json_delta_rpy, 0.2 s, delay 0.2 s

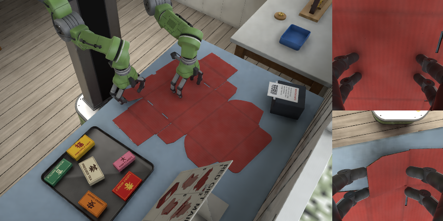R 389 -160 29, 0 9 -100, 0 100 9, 55, tips 18 -36 134, 18 35 134, -18 34 134, -18 -37 134. L 509 47 17, 1 0 -100, 0 100 0, 90, tips 18 53 147, 18 -54 147, -18 -53 146, -18 54 147. Base. Camera 1062 -602 976, -43 42 -80, 69 73 1

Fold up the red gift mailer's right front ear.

{"right": {"position": {"x": 0.0, "y": 25.7, "z": 10.0}, "grip": 0.41}, "left": {"grip": 0.69, "index": {"index_x": 0.0, "index_y": 0.2, "index_z": -1.0}}}
